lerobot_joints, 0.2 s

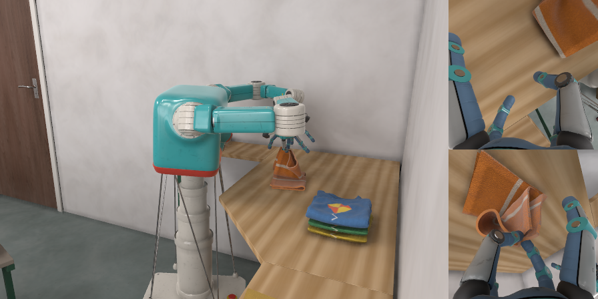R joints 91 38 -72 114 83 -69 27, 394 13 144, 14 36 -92, 33 86 38, 0, tips 0 -8 121, 75 0 122, 0 4 119, -84 0 118. L joints 74 67 -63 111 -79 79 -39, 435 219 119, -3 -25 -97, -13 -96 26, 44, tips 0 29 123, 96 0 109, 0 -28 123, -92 0 112. Torso joints 367. Base. Camera 240 -1456 564, -7 96 -28, 100 7 0
{"right_j1.pos": 90.8, "right_j2.pos": 37.7, "right_j3.pos": -72.1, "right_j4.pos": 113.8, "right_j5.pos": 83.4, "right_j6.pos": -69.3, "right_j7.pos": 27.4, "right_grip.pos": 0, "right_thumb_x.pos": 0.0, "right_thumb_y.pos": -8.4, "right_thumb_z.pos": 121.2, "right_index_x.pos": 75.0, "right_index_y.pos": 0.0, "right_index_z.pos": 121.5, "right_middle_x.pos": 0.0, "right_middle_y.pos": 4.0, "right_middle_z.pos": 119.0, "right_ring_x.pos": -83.8, "right_ring_y.pos": 0.0, "right_ring_z.pos": 118.3, "left_j1.pos": 73.6, "left_j2.pos": 67.1, "left_j3.pos": -63.0, "left_j4.pos": 110.7, "left_j5.pos": -79.4, "left_j6.pos": 79.0, "left_j7.pos": -39.4, "left_grip.pos": 35, "left_thumb_x.pos": 0.0, "left_thumb_y.pos": 29.2, "left_thumb_z.pos": 123.2, "left_index_x.pos": 96.0, "left_index_y.pos": 0.0, "left_index_z.pos": 108.5, "left_middle_x.pos": 0.0, "left_middle_y.pos": -28.4, "left_middle_z.pos": 123.2, "left_ring_x.pos": -92.0, "left_ring_y.pos": 0.0, "left_ring_z.pos": 112.2, "t1.pos": 366.8, "forward.pos": 0.0, "left.pos": 0.0, "turn_left.pos": 0.0}

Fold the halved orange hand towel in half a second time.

{"right_j1.pos": 93.2, "right_j2.pos": 33.3, "right_j3.pos": -72.0, "right_j4.pos": 108.1, "right_j5.pos": 85.6, "right_j6.pos": -71.2, "right_j7.pos": 25.2, "right_grip.pos": 0, "right_thumb_x.pos": 0.0, "right_thumb_y.pos": 13.5, "right_thumb_z.pos": 104.2, "right_index_x.pos": 75.7, "right_index_y.pos": 0.0, "right_index_z.pos": 121.6, "right_middle_x.pos": 0.0, "right_middle_y.pos": -22.8, "right_middle_z.pos": 95.0, "right_ring_x.pos": -85.1, "right_ring_y.pos": 0.0, "right_ring_z.pos": 117.8, "left_j1.pos": 73.2, "left_j2.pos": 67.7, "left_j3.pos": -62.8, "left_j4.pos": 110.6, "left_j5.pos": -79.2, "left_j6.pos": 79.1, "left_j7.pos": -40.2, "left_grip.pos": 35, "left_thumb_x.pos": 0.0, "left_thumb_y.pos": 29.3, "left_thumb_z.pos": 123.2, "left_index_x.pos": 96.2, "left_index_y.pos": 0.0, "left_index_z.pos": 108.3, "left_middle_x.pos": 0.0, "left_middle_y.pos": -28.0, "left_middle_z.pos": 123.1, "left_ring_x.pos": -95.7, "left_ring_y.pos": 0.0, "left_ring_z.pos": 108.7, "t1.pos": 366.8, "forward.pos": 0.0, "left.pos": 0.0, "turn_left.pos": 0.0}
